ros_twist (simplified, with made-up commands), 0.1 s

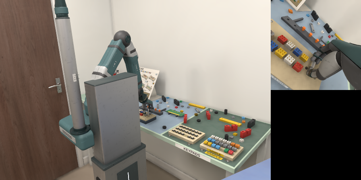R 136 -438 907, 6 0 -100, 5 -100 0, 25, tips 15 24 125, 24 64 126, 7 65 125. Base. Camera -859 516 1518, 73 -62 -30, -66 -75 -6

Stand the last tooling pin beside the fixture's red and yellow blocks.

twist: {linear: {x: -0.001, y: -0.001, z: 0.004}, angular: {x: 0.00, y: 0.00, z: 0.00}}
gripper: {position: 0.023}
thumb: {thumb_x: 0.000, thumb_y: 0.000, thumb_z: 0.000}
index: {index_x: 0.002, index_y: 0.012, index_z: -0.007}
middle: {middle_x: 0.000, middle_y: -0.016, middle_z: -0.004}
cmd_vel: {linear: {x: 0.000, y: 0.000}, angular: {z: 0.00}}
